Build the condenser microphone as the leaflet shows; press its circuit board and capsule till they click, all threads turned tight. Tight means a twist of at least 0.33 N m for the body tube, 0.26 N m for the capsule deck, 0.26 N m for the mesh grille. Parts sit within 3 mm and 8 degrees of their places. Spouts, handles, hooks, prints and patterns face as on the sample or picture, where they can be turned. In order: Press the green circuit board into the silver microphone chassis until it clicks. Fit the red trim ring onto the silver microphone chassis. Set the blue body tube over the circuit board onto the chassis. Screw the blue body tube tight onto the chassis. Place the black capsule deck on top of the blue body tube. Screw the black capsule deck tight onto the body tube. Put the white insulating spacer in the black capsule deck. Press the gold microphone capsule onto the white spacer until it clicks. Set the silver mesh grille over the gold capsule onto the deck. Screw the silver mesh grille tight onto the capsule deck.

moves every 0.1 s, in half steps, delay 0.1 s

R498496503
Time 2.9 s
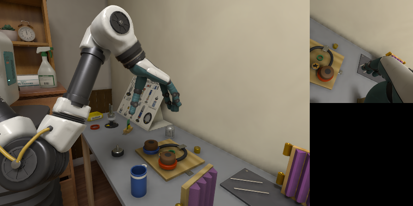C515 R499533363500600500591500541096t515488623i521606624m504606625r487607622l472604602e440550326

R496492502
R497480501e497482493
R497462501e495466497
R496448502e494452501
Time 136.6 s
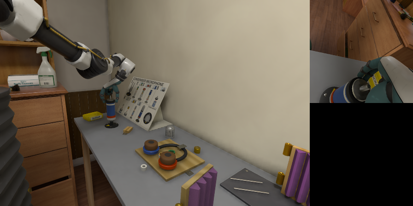C515 R435560489500600500401500490054t515512624i523581626m507582626r490540566l478539560e437505419

hold
hold
R499496494
hold
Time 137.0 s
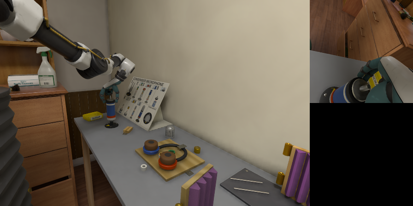C515 R435560489500600500400500490054t515512624i523581626m507582626r490540566l478539560e437505419

R499496494
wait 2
R496496495500502500500t500505500i500495500m500494500
R498496496500508500500
R501496496500524500500t499500500i500495500m500494500
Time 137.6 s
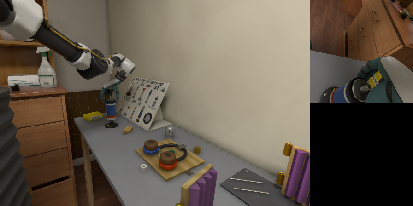C515 R435560489500600500400500491052t515513624i523580626m507581626r490540566l478539560e437506419

R501496496501542498500t500499500i500495500m500494500
R499496494501564498500t501507500i500496500m500496499r500500499
R501496496500580500500t502522496i499490498m499490496r500500497l501501498
R501496496502590501500t503535491i498484496m499484494
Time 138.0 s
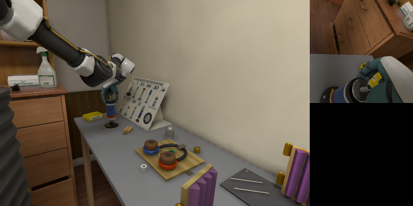C515 R435560489501600500402501518047t515513624i524576626m507575626r490540566l478539560e445513409

R498496496502592501500t504537489i498482495m499482493r500500497l501500497
R498496496502594501500t504537489i498480495m500479493r500500497l501500497
R497494498502594501500r500500497
R497494498501594498500i498480495r500500497l500500498
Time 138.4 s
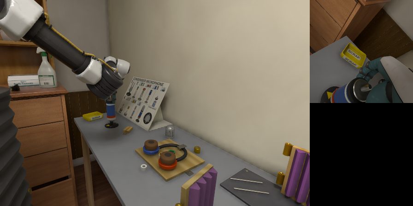C515 R435560488500600499426501567043t513517624i524575625m506576625r490540563l479539557e456520393

R497496498501596498500t506537489m499479493r500500497l500500498
R498494496503600499500
R498494496503596499500t508537488r500501497l500501498
R499494497501588498500
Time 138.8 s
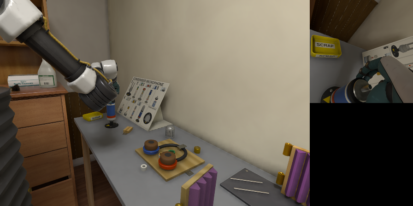C515 R435560488500600500491500600043t511518624i525575625m507576626r490540559l479540554e450529387

R499494497501578498500
R499494497501568498500t513536489m498478492r499501499l500501498
R501494496499558497500
R503494495498550499500t521536489m498476492r500501499
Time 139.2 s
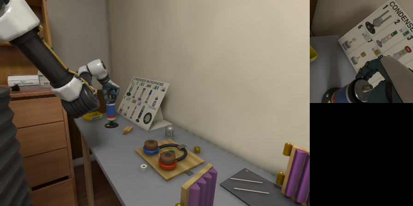C515 R434561489499600501543500590042t504519623i526573625m508577626r490541557l478541552e435535389

R502494494498538499500
R498494496498530499500t523536489i494480495r500502499
Rt524536488m498479493
hold
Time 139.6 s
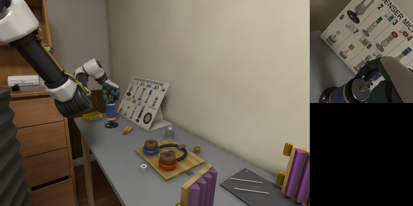C515 R436561488500600500565500576040t505519623i526574625m507574625r490542556l478541551e428536392

Rt524536487i496478494m499482493
hold
R490494501t518534490i496479495m500484494
Rt511515498i498490498m499493498
R490490501t500499500i500501500m499500500
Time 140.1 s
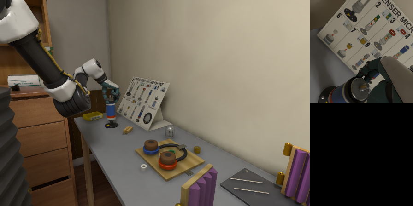C515 R436561488501600500566500575040t506520623i525575626m506573625r490543556l478541551e427536392

R490476501t500497500i500502500m500502500
R492456502t501495500i500504500m500503500
R496436499t504489500i499509500m501508499r500499502l500499502
R499426497500502500500t507492501i499507500m501507499r500498506l500498505
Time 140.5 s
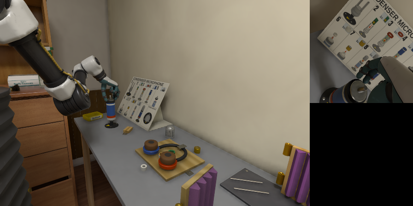C515 R435555489500600500567500574048t506516623i525579626m505578626r490543556l478541551e427535394

R501430496t507496501i499502500m501504500r500499505l500499504
R501446491t505501501r500499503
R506470473502504501500i499498500r500498504l501499503
R513492451503508502500t502501500
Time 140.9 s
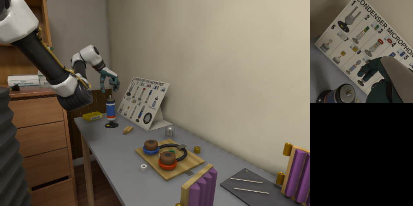C515 R435543487500600500568500573058t513510624i524584626m506583625r490541561l478540555e428532398

R520512424506516506500l501499503
R526526404509522508500r500500502
R530534395512528511500l500500502
R528536394514532512500r500501501
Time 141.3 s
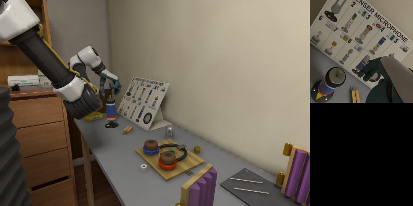C515 R440547472496600506576499564057t515511624i524583626m506583625r490539565l479539558e440535386

R525536399516534513500r500501501
R523538405517534511500
R522538413516534508500
R520538412516536508500
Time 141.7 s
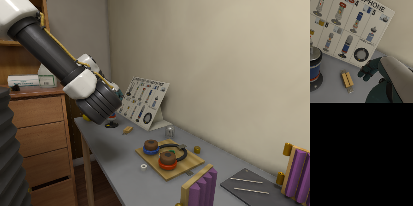C515 R445555452491598519589499545057t515511624i524583626m506583625r490540566l479539560e461529364

R519536414519536508500
R520538417520534506500
R518540418518534505500
R517540417518536505500
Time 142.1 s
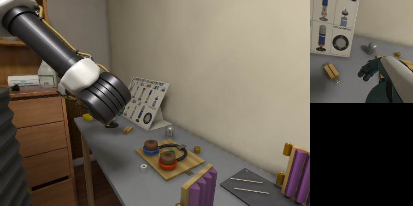C515 R450563435493594534598499522057t515511624i524583626m506583625r490540566l479539560e470522347

R518540416519536503500
R519544414519534501500
R520548410518534498500
R521552404518534498500
